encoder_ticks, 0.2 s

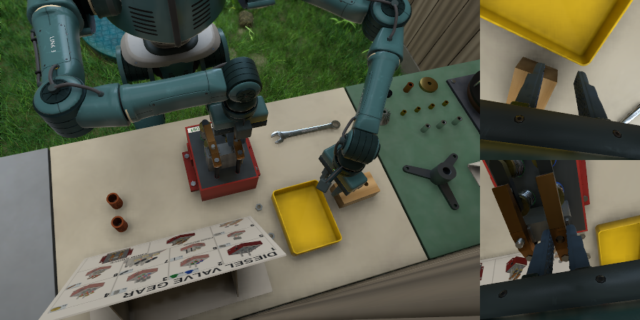R joints 93 2 -85 89 -87 95 -92, 396 76 191, 1 0 -100, 2 100 0, 18. L joints 89 49 -104 84 -89 75 -41, 518 300 62, 1 0 -100, -97 -25 0, 39. Torso joints 396. Base. Camera 754 -57 881, -40 17 -90, 28 96 5
3110,2070,1079,3056,1055,3132,999,18,3064,2605,864,2999,1040,2903,1578,39,396,0,0,2048

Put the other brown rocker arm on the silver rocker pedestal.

3103,2067,1075,3053,1055,3125,996,8,3064,2605,864,2996,1041,2904,1575,39,395,0,0,2048
